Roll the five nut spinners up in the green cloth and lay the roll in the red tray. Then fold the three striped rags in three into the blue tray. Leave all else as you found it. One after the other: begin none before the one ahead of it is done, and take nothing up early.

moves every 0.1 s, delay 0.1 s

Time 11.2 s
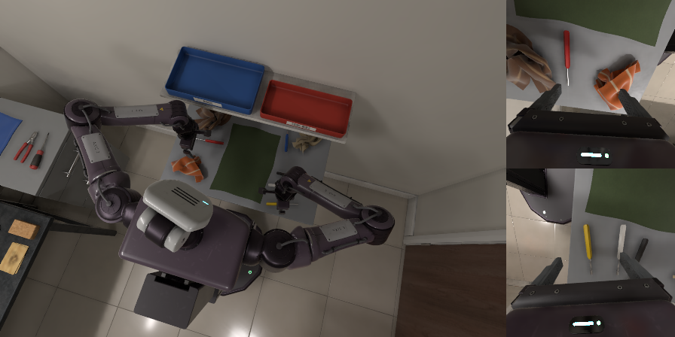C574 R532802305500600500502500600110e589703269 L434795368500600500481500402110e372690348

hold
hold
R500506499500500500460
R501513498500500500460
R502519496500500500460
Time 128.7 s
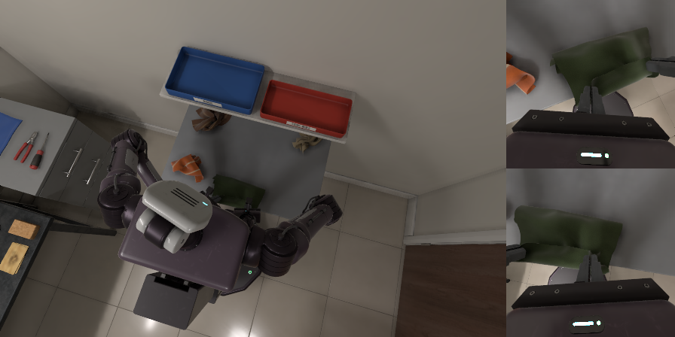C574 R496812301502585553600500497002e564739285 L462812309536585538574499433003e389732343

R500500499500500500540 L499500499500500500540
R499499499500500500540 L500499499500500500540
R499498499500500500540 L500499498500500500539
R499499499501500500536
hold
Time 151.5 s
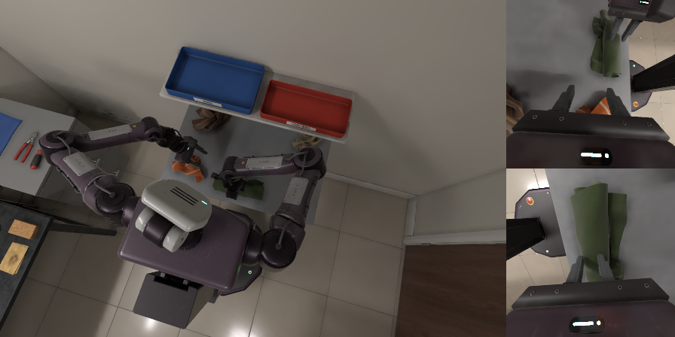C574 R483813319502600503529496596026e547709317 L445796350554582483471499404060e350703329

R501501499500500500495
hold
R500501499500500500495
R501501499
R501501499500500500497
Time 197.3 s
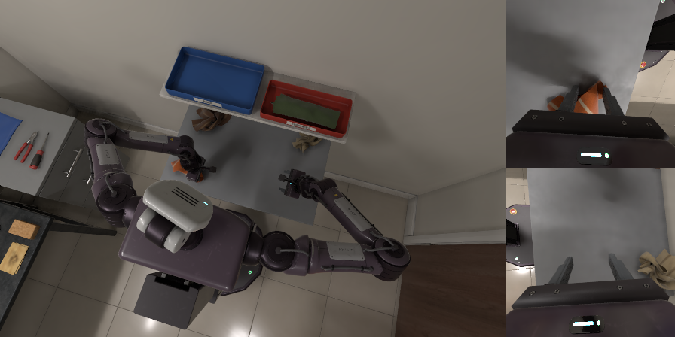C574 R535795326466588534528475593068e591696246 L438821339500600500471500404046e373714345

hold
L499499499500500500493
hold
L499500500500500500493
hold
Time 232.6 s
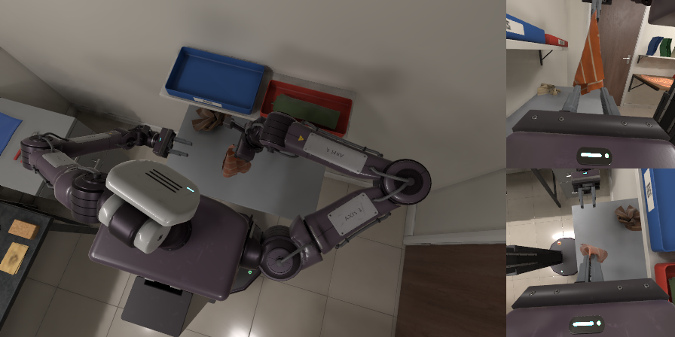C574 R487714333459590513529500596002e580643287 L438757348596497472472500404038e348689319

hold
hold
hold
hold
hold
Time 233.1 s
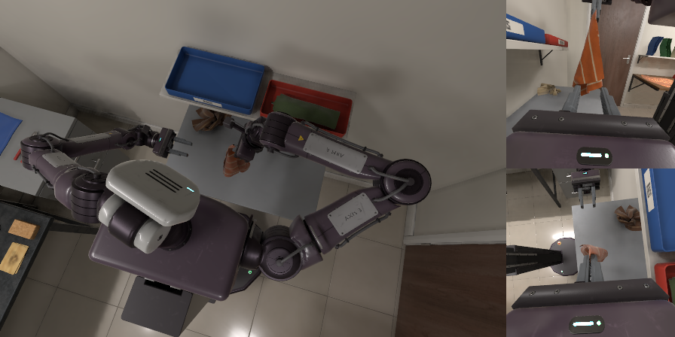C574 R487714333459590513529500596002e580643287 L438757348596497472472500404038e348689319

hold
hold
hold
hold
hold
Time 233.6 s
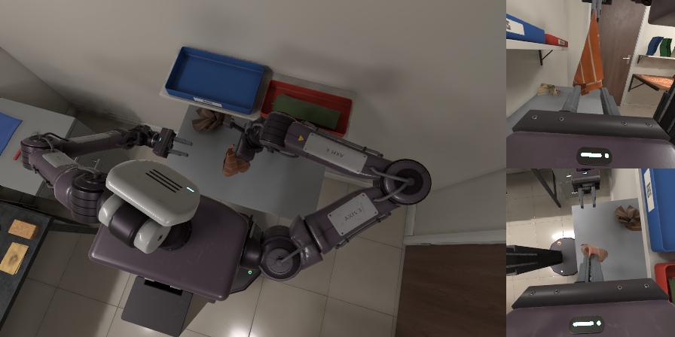C574 R487714333459590513529500596002e580643287 L438757348596497472472500404038e348689319

hold
hold
hold
hold
hold
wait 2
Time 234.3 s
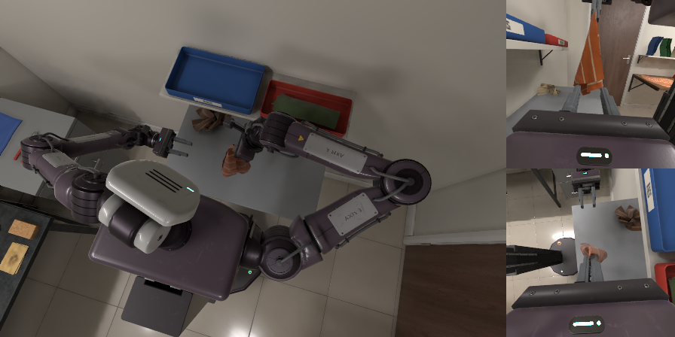C574 R487714333459590513529500596002e580643287 L438757348596497472472500404038e348689319

hold
hold
hold
hold
hold
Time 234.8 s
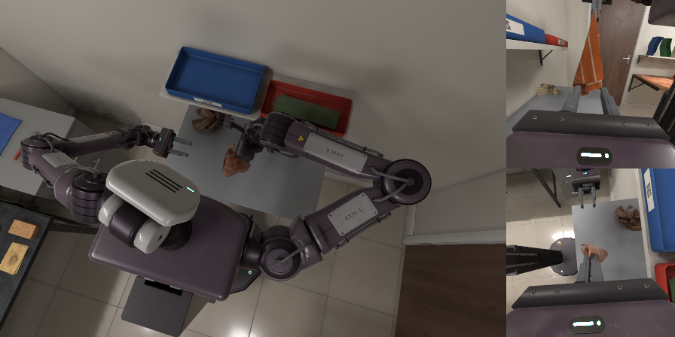C574 R487714333459590513529500596002e580643287 L438757348596497472472500404038e348689319

hold
hold
hold
hold
hold
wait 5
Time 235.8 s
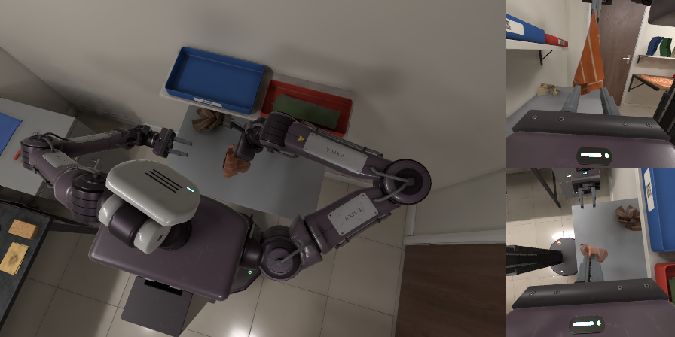C574 R487714333459590513529500596002e580643287 L438757348596497472472500404038e348689319

hold
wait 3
R501500499498503498500 L503499496500498500500
R502499499497507496500 L505499494500496500500
R502499500496510495500 L506500493501494500500
R503499500495513495500e489490511 L508500492501492501500
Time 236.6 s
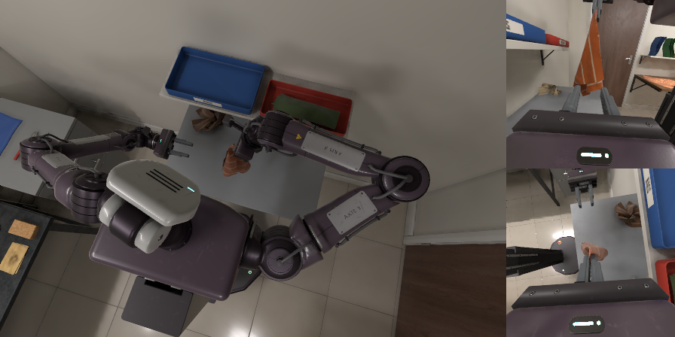C574 R488714333462592512534502594002e578642288 L439757347597497474474500403038e348689318

R504499500495514494500 L509500490500490501500
R504499500495514494500 L510500490500489500500
R503499500495514494500 L511501489500489500500
R504499500495513494500 L511501489500489501500e497500494
R504498500495513494500 L510500490500489501500
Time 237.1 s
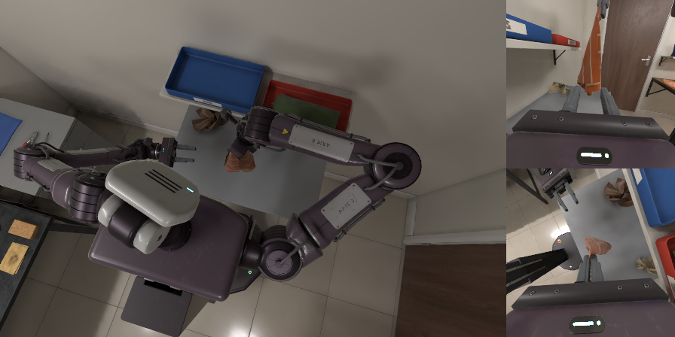C574 R489714334476596511558505582002e572637295 L444757342600498492492500400038e345689312

R503498500495514494500 L509500490500489501500
R503499500495514494500e483485510 L510500489500489501500
R503499499494514494500e481479506 L510500489500489500500
R503498499495514494500e481480505 L510501489500489500500
R504499499495513494500e481482505 L509501489500489501500
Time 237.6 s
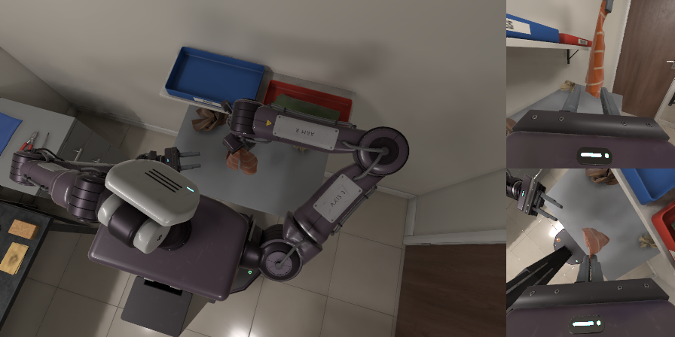C574 R490714335489599505577505563002e564630300 L449758338599499513513500401038e343690308

R504498499495513494500e480482504 L509500490500491501500
R504498499495513494500e480484503 L508500491500492500500
R503499499496511496500e485490503 L506500493500494500500
R502499499497508497500 L504500495500495501500
R501499499498504498500
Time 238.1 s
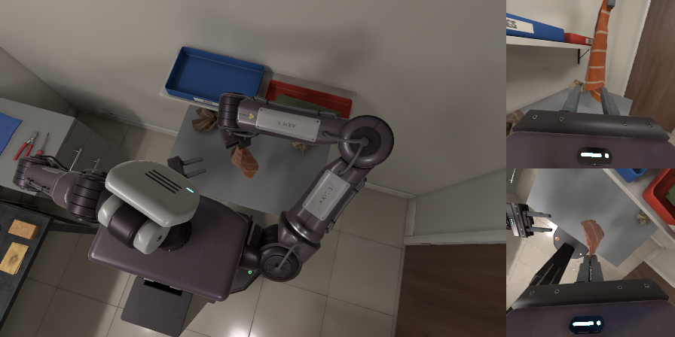C574 R492713335500600497591501542002e554621302 L453758333596500529529500404038e344694305

hold
L501499499
hold
hold
hold
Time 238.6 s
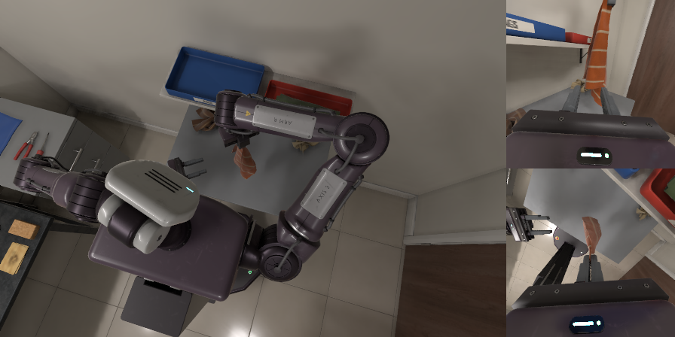C574 R492713335502600495592500539002e552621303 L454758333595501532532500405038e344694305

hold
hold
hold
R502500498
hold
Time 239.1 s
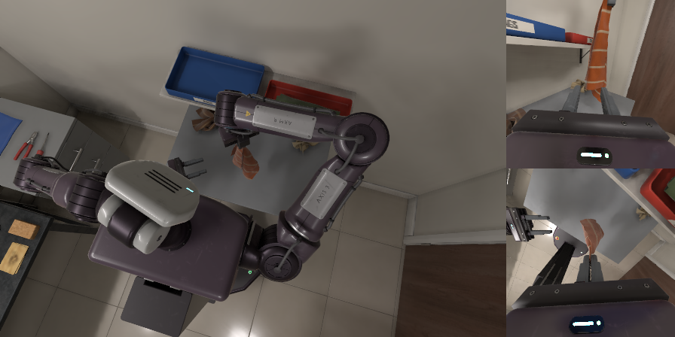C574 R492713335502600495592500539002e552621303 L454758333595501531531500405038e344694305

hold
hold
hold
hold
hold
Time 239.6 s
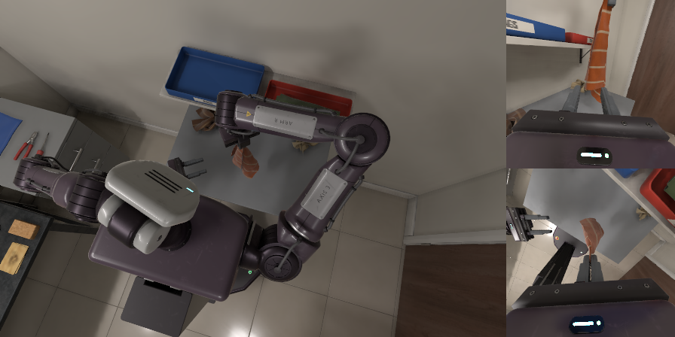C574 R492713335502600495592500539002e553621302 L454758333595501531531500405038e344694305

hold
hold
hold
hold
hold
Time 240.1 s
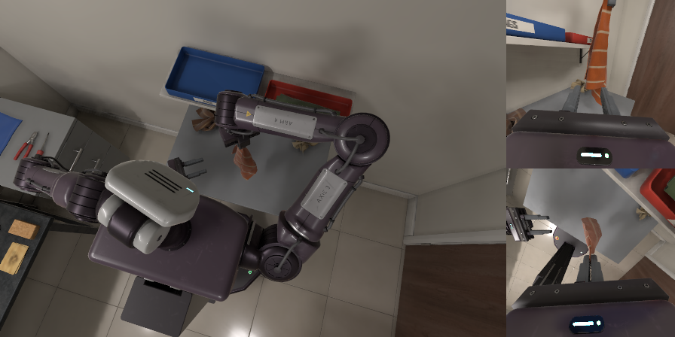C574 R492713335502600495592500539002e553621302 L454758333595501531531500405038e344694305

hold
hold
hold
hold
hold
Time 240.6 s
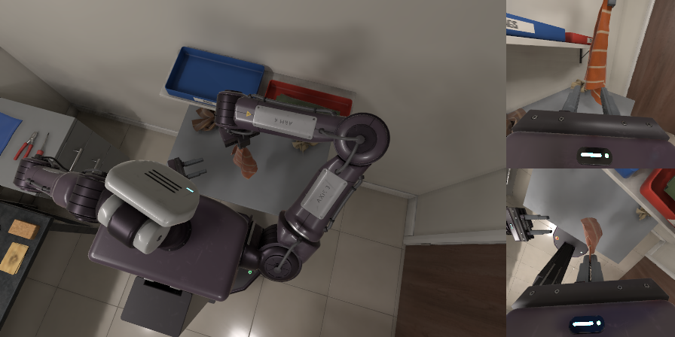C574 R492713335502600495592500539002e553621302 L454758333595501531531500405038e344694305

hold
hold
hold
hold
hold
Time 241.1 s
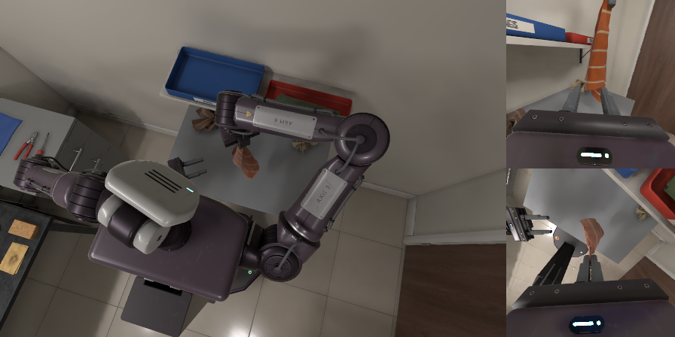C574 R492713335502600495592500539002e553621302 L454758333595501531531500405038e344694305

hold
hold
L506500501500499500493
L512501504500497500500
L517502507500495500500
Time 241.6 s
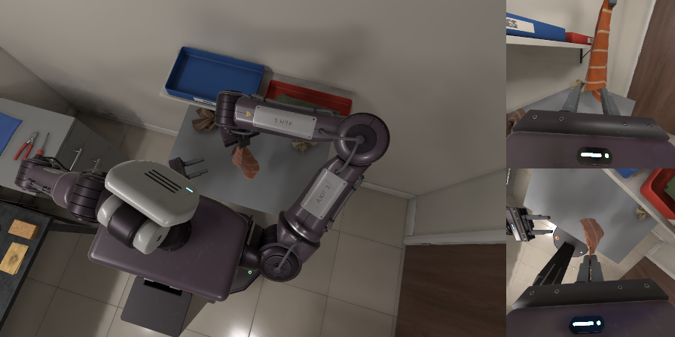C574 R492713335502600495592500539002e553621302 L456759333595501533533500405038e344695305

L520502509500494500500
L522503510500493500500
L522503510500493500500
R501499498 L521502509500494500500
L520502509500495500500
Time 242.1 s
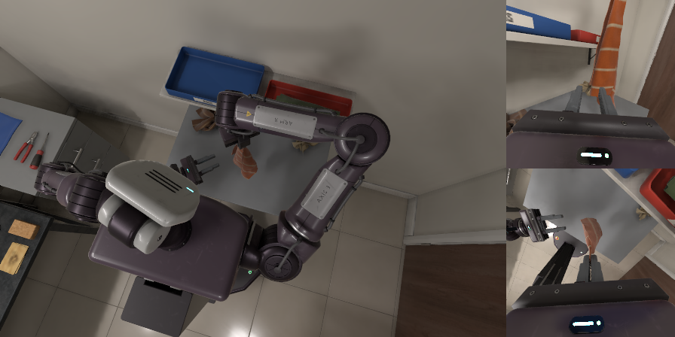C574 R492713335502600495592500539002e553621302 L467760339590500543543500410031e350705304

L518501508500497501500
L516500506500498501500
L513499505
L509500504
L505500502
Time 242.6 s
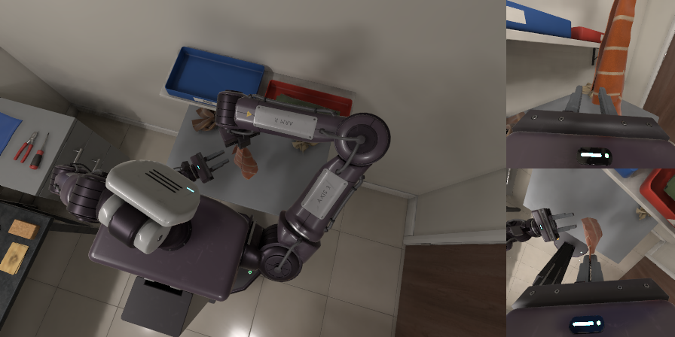C574 R492713335502600495592500539002e553621302 L475761343588500548548500412031e356711305

L502499499
hold
hold
hold
hold
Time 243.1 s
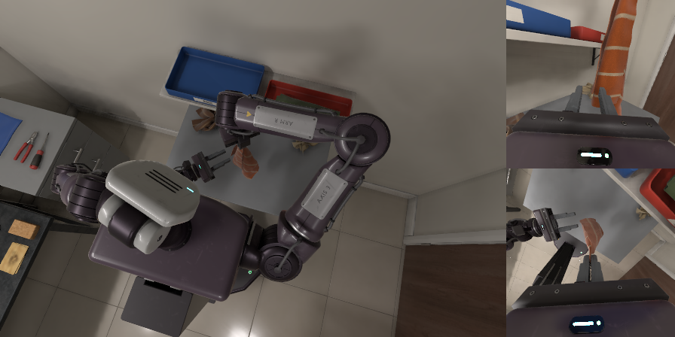C574 R492713335502600495592500539002e553621302 L476761344588501548548500412031e357712305

hold
hold
hold
L503500500
L506500502
L508500503
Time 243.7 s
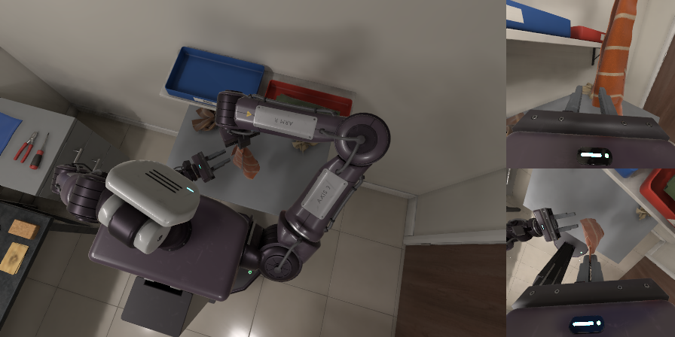C574 R492713335502600495592500539002e553621302 L476761344588501547547500412031e357712305

L508500503
L508500502
L507501502
L507501502
L507500503
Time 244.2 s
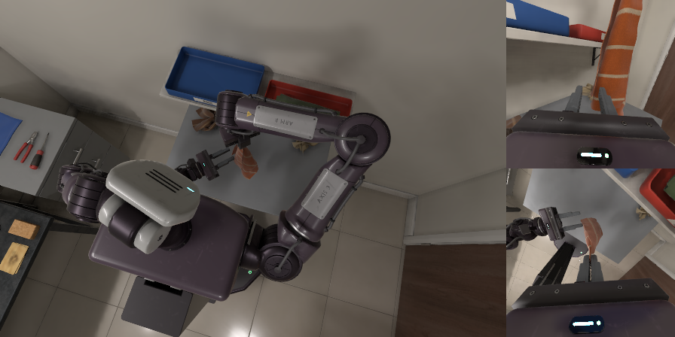C574 R492713335502600495592500539002e553621302 L480761346588501547547500412031e360714306

L507500503e507503506
L506500502
hold
hold
hold
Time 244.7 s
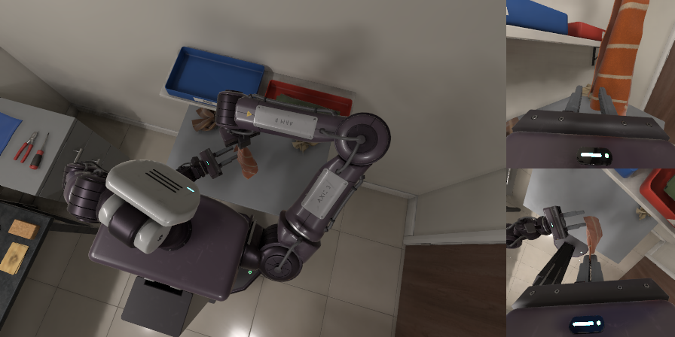C574 R492713335502600495592500539002e553621302 L483762348588501547547500412031e362716308

hold
L501499499
hold
hold
hold
hold
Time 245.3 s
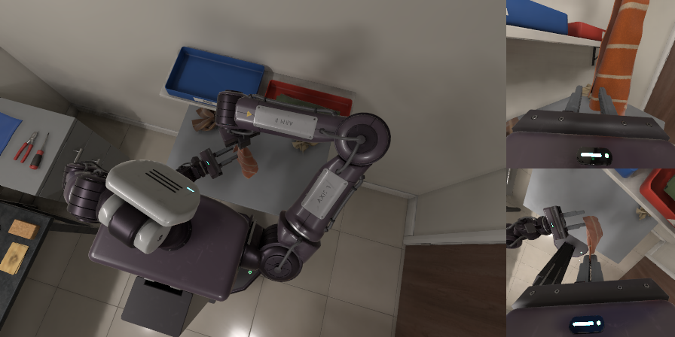C574 R492713335502600495592500539002e553621302 L483762348588501547547500412031e362716308

L503500500
L506501502
L507501504
L507500504
L507500503
L506500502
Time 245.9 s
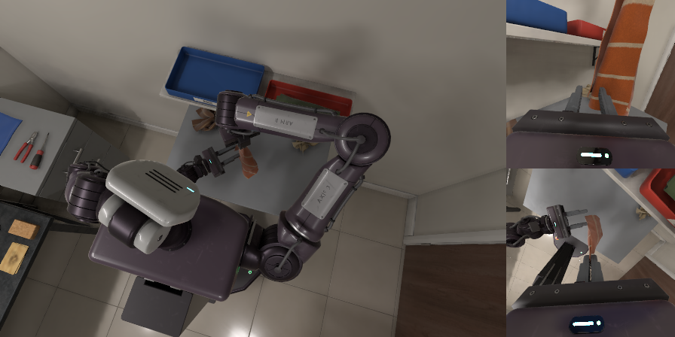C574 R492713335502600495592500539002e553621302 L486762350588501548548500412031e364717308

L503500501
hold
hold
hold
hold
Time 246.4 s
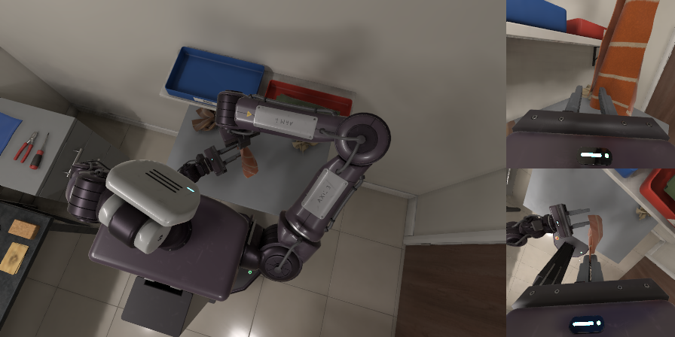C574 R492713335502600495592500539002e553621302 L488762351588501548548500412031e365718309

hold
hold
hold
L499499501
L497499503
L496500505
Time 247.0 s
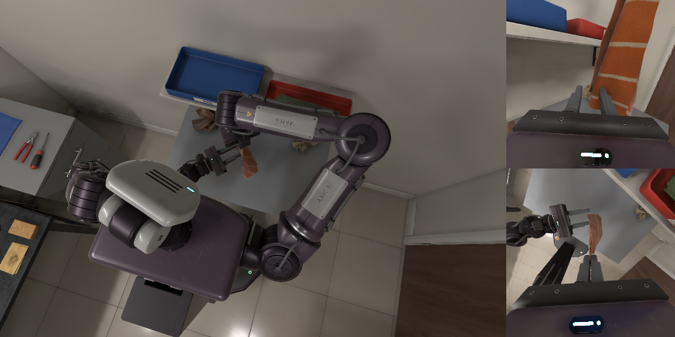C574 R492713335502600495592500539002e553621302 L487762351588501547547500412031e365718309

L495500505
L496499505
L497499504
hold
hold
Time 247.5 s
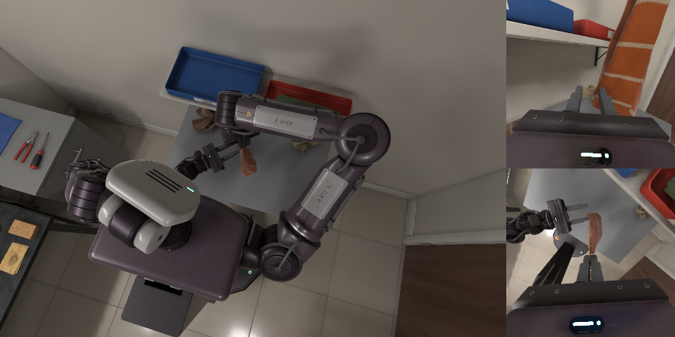C574 R492713335502600495592500539002e553621302 L485763354588501547547500412031e364716309

L500499499
hold
hold
hold
hold
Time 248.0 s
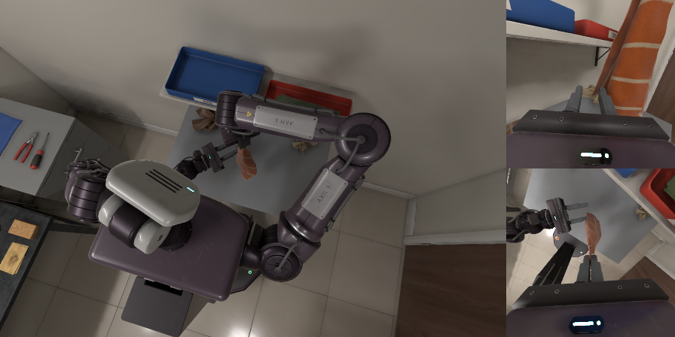C574 R492713335502600495592500539002e553621302 L485762354588501547547500412031e364716310

hold
hold
hold
hold
hold
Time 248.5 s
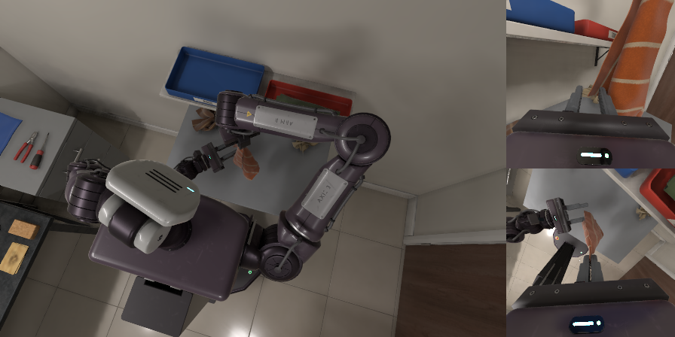C574 R492713335502600495592500539002e553621302 L485762354588501548548500412031e364716310

hold
hold
hold
hold
hold
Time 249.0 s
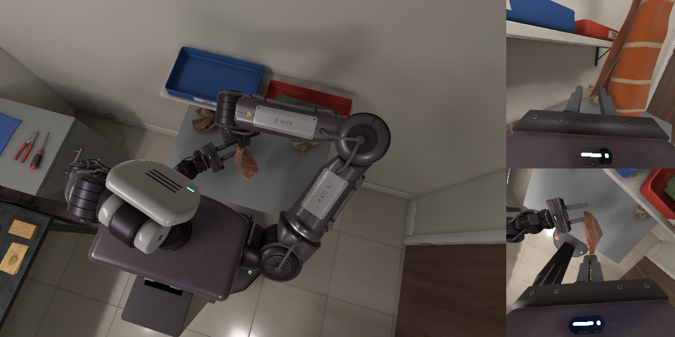C574 R492713335502600495592500539002e553621302 L485762354588501548548500412031e364716310

hold
hold
hold
hold
hold
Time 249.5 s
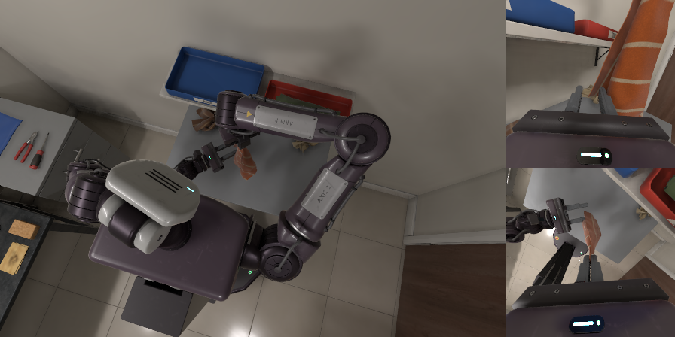C574 R492713335502600495592500539002e553621302 L485762354588501548548500412031e364716310

hold
hold
hold
hold
hold
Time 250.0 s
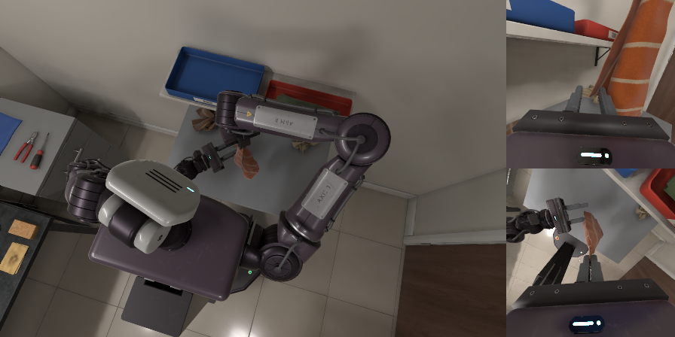C574 R492713335502600495592500539002e553621302 L485762354588501548548500412031e364716310

hold
hold
hold
hold
hold
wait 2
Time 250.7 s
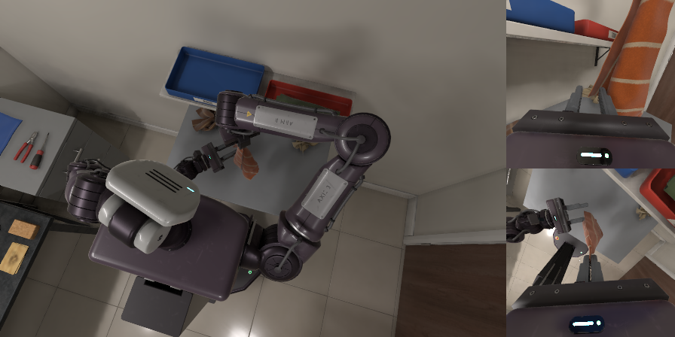C574 R492713335502600495592500539002e553621302 L485762354588501548548500412031e364716310

hold
hold
hold
hold
hold
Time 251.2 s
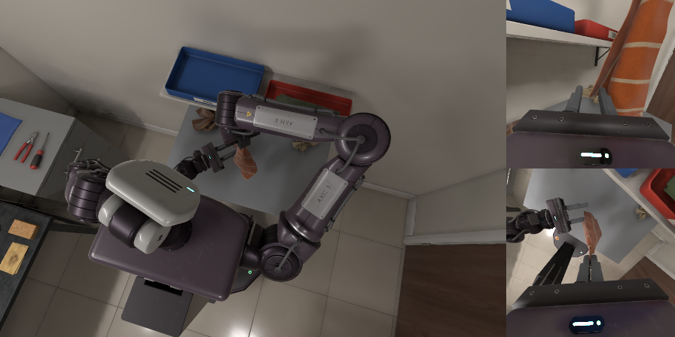C574 R492713335502600495592500539002e553621302 L485762354588501548548500412031e364716310

hold
hold
L502497497501500500493
L503495496
L502496497
L501498498
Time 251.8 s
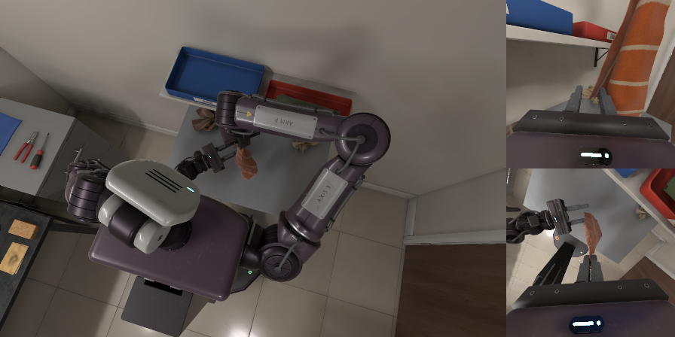C574 R492713335502600495592500539002e553621302 L486761354588500547547501412031e364716309

hold
L500500499500500500493
hold
L500499499500500500494
hold
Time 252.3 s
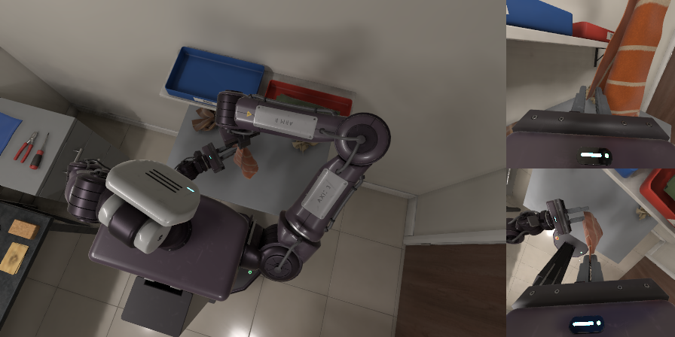C574 R492713335502600495592500539002e553621302 L485761354588500547547501412011e364716309

L500499499500500500497
hold
L501500499500500500497
hold
hold
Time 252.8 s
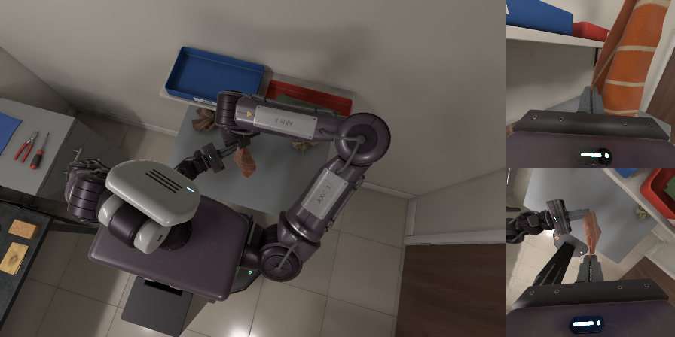C574 R492713335502600495592500539002e553621302 L486761354588500547547500412002e364716309

hold
L500499498
L500499498500500500504
hold
hold
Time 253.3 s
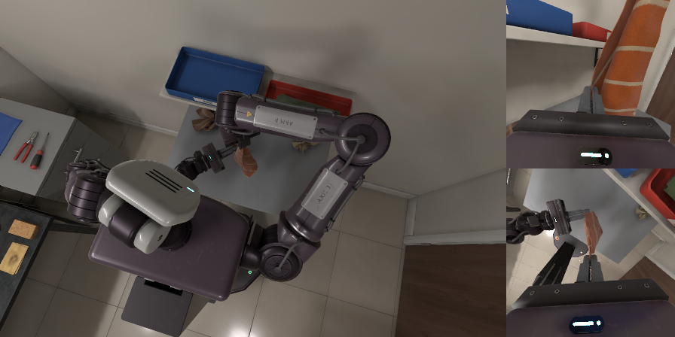C574 R492713335502600495592500539002e553621302 L486761353588500548548500412002e364716309

hold
hold
hold
hold
hold
